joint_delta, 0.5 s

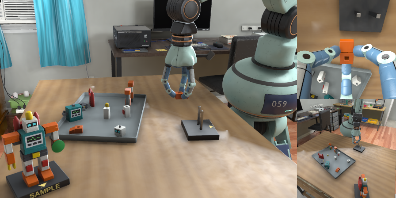R joints 64 31 103 10 44 -39, 198 -445 120, -2 1 -100, 86 -52 -2, 23, tips 0 -19 147, 17 10 146, -16 10 146. Torso joints 269. Base. Camera 1053 -667 423, -93 14 -35, 14 99 1

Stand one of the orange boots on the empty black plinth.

R446462591517446555486t500509496i489494494m511494494 B500500500
